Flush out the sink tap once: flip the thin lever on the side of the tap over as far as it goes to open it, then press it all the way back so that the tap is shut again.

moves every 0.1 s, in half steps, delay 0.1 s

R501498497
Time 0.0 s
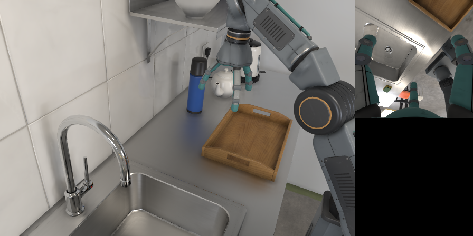C533 R542592432500600500590500456142t500418647i571541647m429541647e583571379

Rt500508503i497498502m503498502
Rt500537510i482492507m517490507
Rt500569507i462482510m536479510
Rt500590489i452476507m546473507
Rt500577476i457478502m542475502
Rt500544479i473486499m526485499
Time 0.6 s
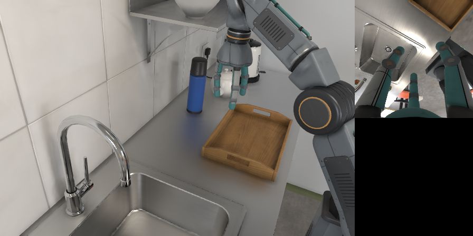C533 R542592432500600500590500456036t500501650i532522657m466519657e583571379

Ri492497499m507496499
Rt500505496i498499499m501499499
Rt500499500i493494491m508495491
Rt500481511i496494475m506497474
Rt500472514i503497458m503499459
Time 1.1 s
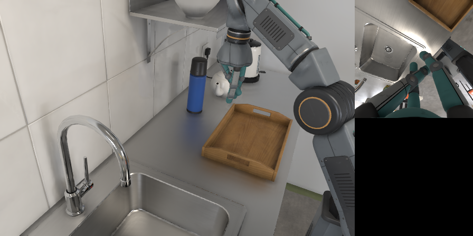C533 R542592432500600500590500456021t500528634i510509651m488506651e583571379

Rt500478509i506501465m493505463
Rt500483508i504504478
Rt500492503i502503489m498503492
Rt500495502i503502495m498502497
Rt500496501
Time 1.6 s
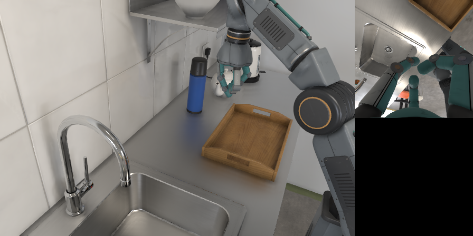C533 R542592432500600500590500456010t500504646i515509610m485509611e583571379

R497500495501500502500
R493502493501502504500m499500499
R487506492500502510500
R479510490500504514500
R468516488499506523500
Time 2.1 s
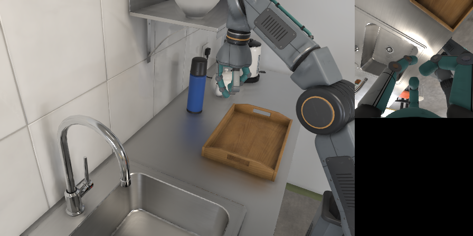C533 R541593431497600500589503455009t500500647i516510608m483510608e585569376

R454522483499510530500
R444528478497512538500
R434532475496516544500
R426538474497516548500
R417542472495518552500
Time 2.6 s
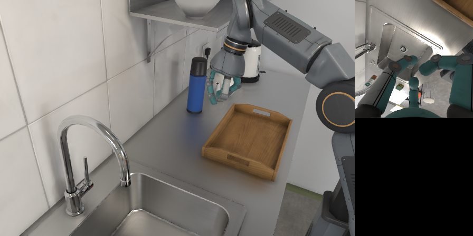C533 R530599428474597499583521449010t500500647i516510608m483509608e592562368

R411548469492518555500
R405552468490518556500
R402554468488518557500
R401554466487518555500
R402556468486518553500
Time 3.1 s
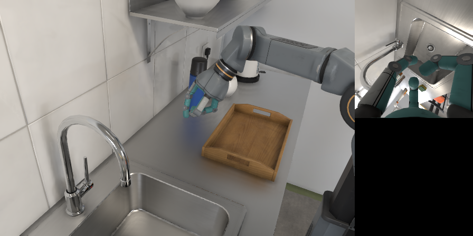C533 R510609422440580498563546437010t500500647i516510608m483509608e596558361

R405554468487516548500
R408552469486514544500
R409550470487512541500
R409550470485512537500
R408550469483510536500
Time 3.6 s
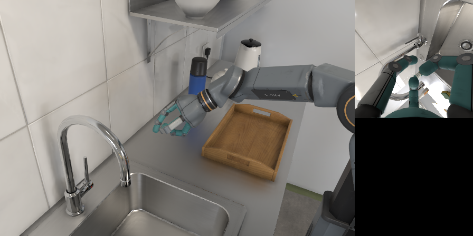C533 R489619415417556498539555426010t500500647i516510608m483509608e591560362

R401552466483510536500
R392552463481510535500
R389550460480510531500
R392546460482508527500
R406536463485506520500
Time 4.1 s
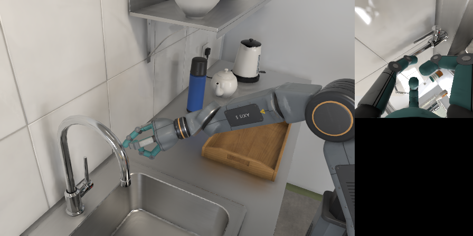C533 R468629408407536498521551417010t500500647i516510608m483509608e577568366

R425524469487506514500
R451514478491504508500
hold
R490500492
hold
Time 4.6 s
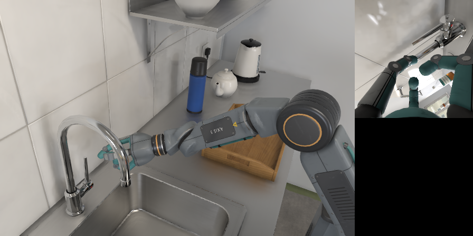C533 R455634404404528499515546413010t500500647i516510608m483509608e569573367

hold
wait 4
R502496496
hold
hold
hold
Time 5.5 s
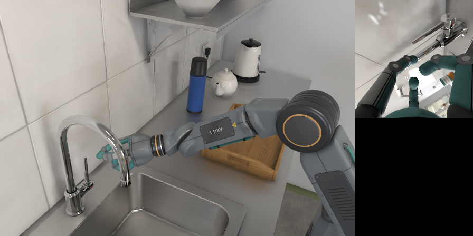C533 R455633403404528498515546413010t500500647i516510608m483509608e569572366

R496498501
R468500503
R438504509
R420508511
R423510515
R439518513
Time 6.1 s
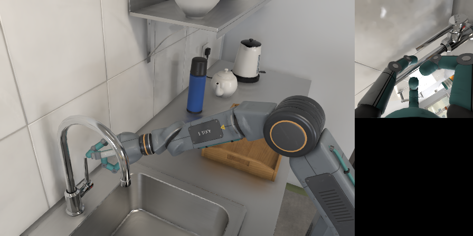C533 R444635405404528498515546413010t500500647i516510608m483509608e562579369

R455528512
R476540507
R491544501
R513532491
R530518484
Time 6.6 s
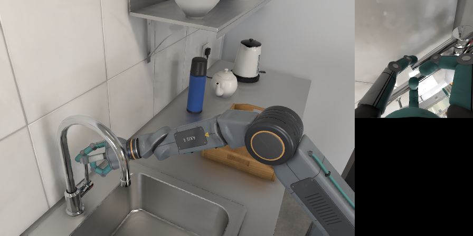C533 R438642407404528498515546413010t500500647i516510608m483509608e557585371

R545506476
R552504474
R556508471t500504498
R554512472
R547514477t500505497
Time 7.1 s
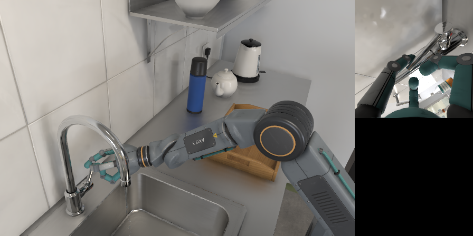C533 R447644403404528499515546413012t500497648i516510608m483509608e560581369

R540514480t500506497
R529512485t500506497
R519508489t500506497
R513504494
Rt500505497
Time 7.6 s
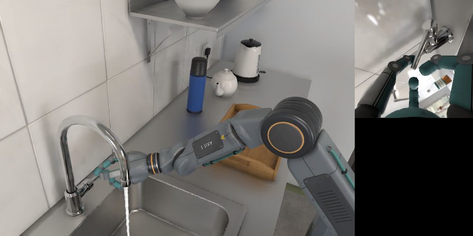C533 R453647400404527499515547413011t500498648i516510608m483509608e563578368

Rt500506497
R505502497t500507496
hold
Rt500508495
hold
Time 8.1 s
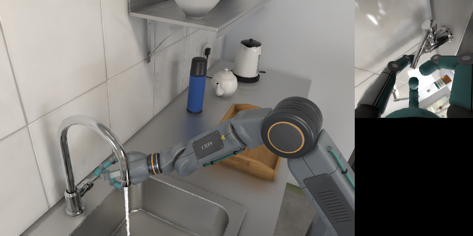C533 R453647399404527498515547413011t500498648i516510608m483509608e563578368

Rt500509495
hold
R505492497t500509495
R508476497
R514464493t500510495
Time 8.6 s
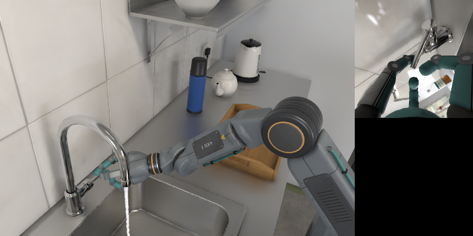C533 R453646399404528498515547413010t500501646i516510608m483509608e564577368

R527464486
R538478481t500505497
R543500478
R535522483t500498501
R515540490t500494503
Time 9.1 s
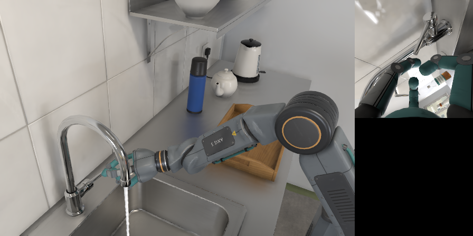C533 R460643396404528499515547413014t500507643i516510608m483509608e568572365

R496544501t500493504
R478536508
R470518513
R464494515
R463476516
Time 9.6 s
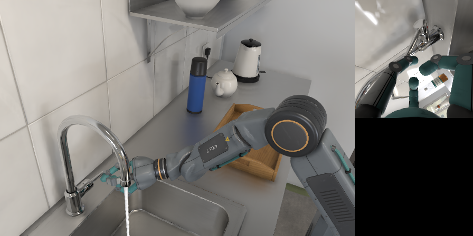C533 R457649398404528498515546413011t500503645i516510608m483509608e564577368

R456466518t500497501
R453468520t500496502
R453474520
R459480518t500495502
R466484514t500495502
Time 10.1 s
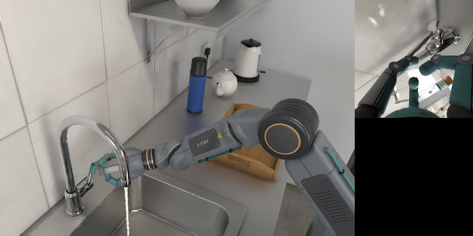C533 R448644402404528498515546413011t500502645i516510608m483509608e561580369

R474490511t500494503
R480492509
R487494506
Rt500494503
hold
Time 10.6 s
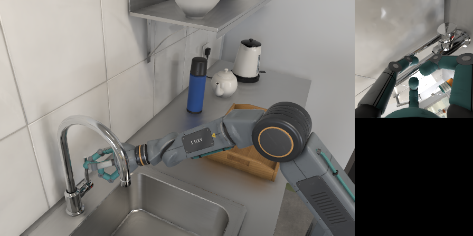C533 R444643404404528498515546413011t500502645i516510608m483509608e560582370

Rt500493504
Rt500492504
Rt500491505
hold
R512494496t500490505
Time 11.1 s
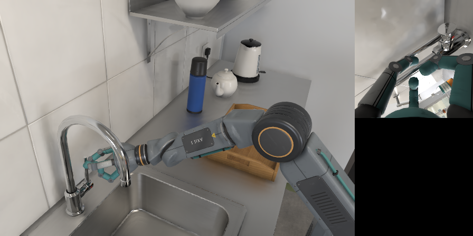C533 R444643404404528498515546413011t500502646i516510608m483509608e560582370

R529488492
R555476491t500491504
R576464494
R597456499t500504498
R610454504t500507497
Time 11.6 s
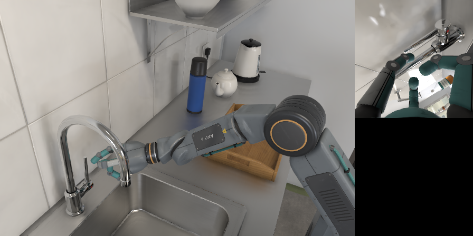C533 R455638403404528499515547413014t500493650i516510608m483509608e567574368

R612456510
R604458513
R584468512
R560478510
R535488505
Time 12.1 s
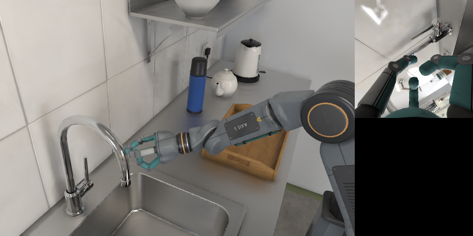C533 R475631406404528499515547413010t500499647i516510608m483509608e581565366

R516492501
hold
R502498499
hold
hold
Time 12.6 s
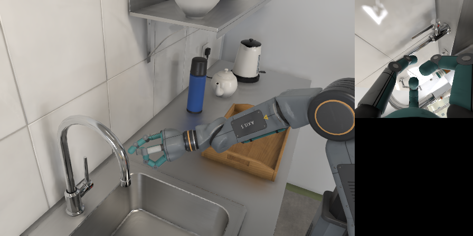C533 R477630406404528498515546413010t500499647i516510608m483509608e583564365

Rt500497501i501500503m500500503
Rt500479506i507504519m493504519
Rt500457508i527515536m474515536
Rt500438502i546527534m454527534
Rt500445496i543525519m457525519
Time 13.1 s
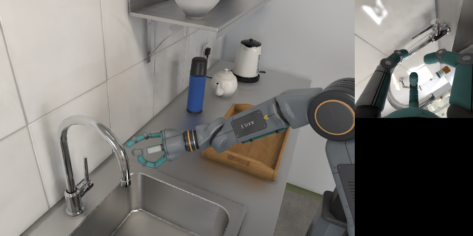C533 R477630406404528498515546413053t500468655i532518637m468518637e583564365

Rt500462492
Rt500480493i513508498m487508498
hold
hold
Rt500499500
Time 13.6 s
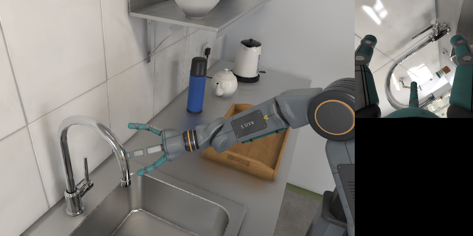C533 R477630406404528498515546413142t500418646i570541647m430541647e583564365

hold
hold
hold
hold
hold
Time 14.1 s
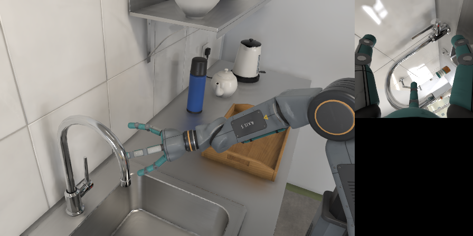C533 R477630406404528498515546413142t500418647i571541647m430541647e583564365

hold
hold
hold
hold
hold
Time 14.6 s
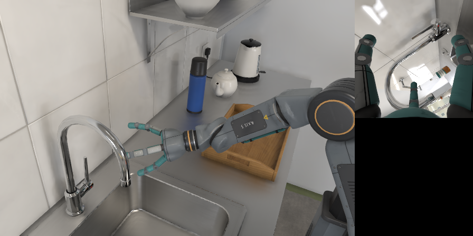C533 R477630406404528498515546413142t500418647i571541647m430541647e583564365

hold
hold
hold
hold
hold
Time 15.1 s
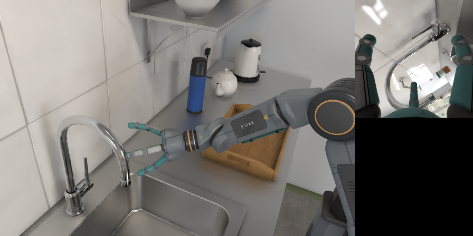C533 R477630406404528498515546413142t500418647i571541647m430541647e583564365

done
